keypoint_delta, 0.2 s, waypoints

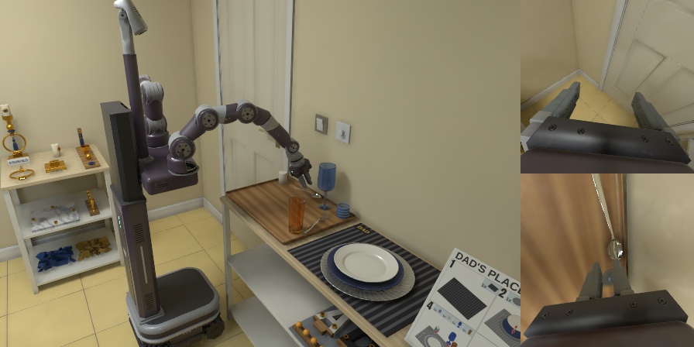R 224 780 1653, 38 92 11, 77 -38 52, 22. L -566 728 2190, 38 51 77, 90 -3 -43, 94. Base. Camera 1674, 0 40 92, 100 0 0

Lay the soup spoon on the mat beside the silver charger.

R500501500 L500501500500500500500500500
